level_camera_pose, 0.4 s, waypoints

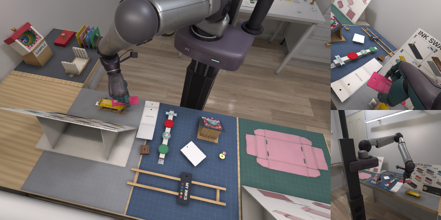R -143 665 486, 18 98 -2, 19 -5 -98, 26, tips 15 18 125, 15 75 125, 6 45 63, -11 42 56, -22 42 50. Base. Camera 1644, 4 83 55, 100 -4 0
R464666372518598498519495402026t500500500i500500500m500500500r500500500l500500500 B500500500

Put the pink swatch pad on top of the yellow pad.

R441675382520598494485497401011t501510499i501490499m500500501
